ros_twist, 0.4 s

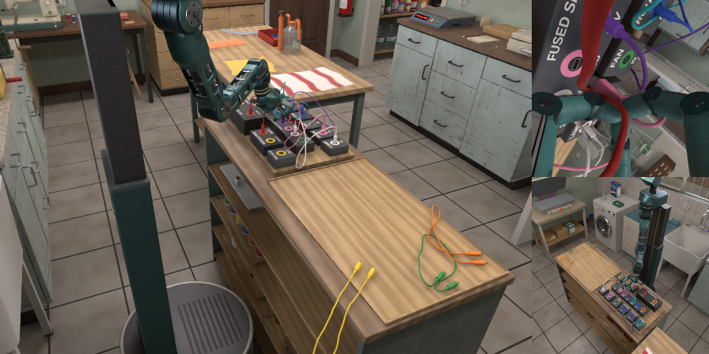R 540 244 1008, 79 2 -61, 61 1 80, 0, tips 0 -6 134, 9 5 137, -9 5 137. Base. Camera -170 -1155 1717, 34 77 -54, 92 -39 1

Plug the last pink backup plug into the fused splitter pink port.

twist: {linear: {x: 0.000, y: 0.000, z: 0.000}, angular: {x: 0.00, y: 0.01, z: -0.02}}
gripper: {position: 0.000}
thumb: {thumb_x: 0.000, thumb_y: 0.000, thumb_z: 0.000}
index: {index_x: 0.000, index_y: 0.000, index_z: 0.000}
middle: {middle_x: 0.000, middle_y: 0.000, middle_z: 0.000}
cmd_vel: {linear: {x: 0.000, y: 0.000}, angular: {z: 0.000}}
